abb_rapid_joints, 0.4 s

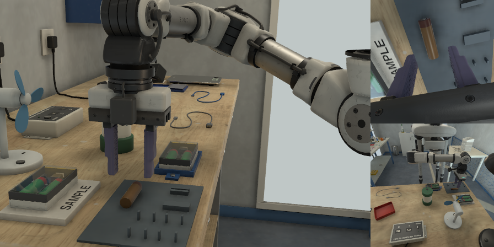R joints 46 108 -76 118 -67 93 -13, 624 119 62, 0 0 -100, -100 3 0, 44. Torso joints 530. Camera 468 712 291, 12 -96 -25, -99 -13 3
MoveAbsJ [45.9,108.1,-75.9,118.0,-67.3,93.2,-13.4], vmax, fine, tool0;
g_MoveTo 44.3;
Set_torso [530.1];

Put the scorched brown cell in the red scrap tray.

MoveAbsJ [47.5,105.5,-79.6,120.5,-71.3,90.7,-13.9], vmax, fine, tool0;
g_MoveTo 35.8;
